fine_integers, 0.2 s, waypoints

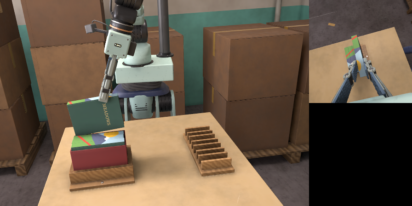R 586 -69 240, 4 -34 -94, -99 -12 0, 21. Base. Camera 1363 83 516, -93 -1 -38, 1 100 -6
58628,-6906,24012,21604,-19100,3833,2140,0,0,0

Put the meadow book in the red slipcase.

58910,-6885,23812,21592,-19089,3855,0,-11,2,1
